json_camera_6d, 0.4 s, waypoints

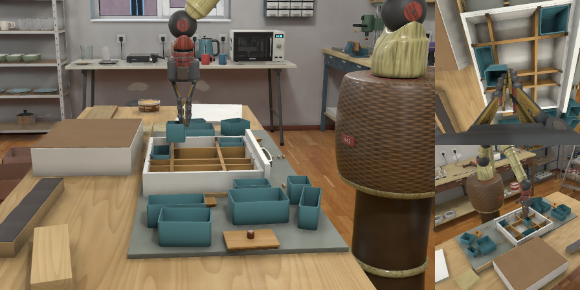R -99 -76 1517, 0 96 27, 100 0 1, 2. Base. Camera 509, 0 -96 -27
{"arm": {"position": [-0.099, -0.076, 1.517], "rotation": [-0.006, -0.269, 0.963, 1.000, -0.003, 0.005], "gripper": 0.002}, "base": [0.000, 0.000, 0.000]}

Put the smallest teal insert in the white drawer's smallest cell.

{"arm": {"position": [-0.140, -0.033, 1.454], "rotation": [-0.078, -0.261, 0.962, 0.997, -0.014, 0.077], "gripper": 0.000}, "base": [0.000, 0.000, 0.000]}
